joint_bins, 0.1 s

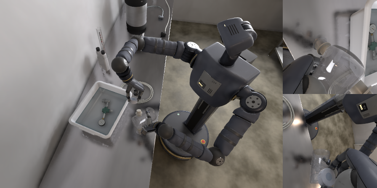R joints 100 40 -78 83 124 -99 -120, 531 -156 1210, 40 29 -87, -89 33 -30, 21, tips 14 22 124, 15 71 125, 7 45 63, -10 43 56, -22 42 50. L joints 53 16 -47 96 76 -82 123, 497 -94 1072, -28 -94 -22, -34 -12 93, 73, tips 16 -3 124, 21 -90 125, 4 -92 125, -13 -93 122, -27 -91 109. Torso joints 758. Camera 762 238 1945, -32 -45 -83, -82 57 1

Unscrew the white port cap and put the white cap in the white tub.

128 133 125 129 125 142 152 15 128 128 128 128 128 128 128 128 128 128 128 128 128 128 128 127 129 130 126 130 132 112 154 128 128 128 128 128 128 128 128 128 128 128 128 128 128 128 128
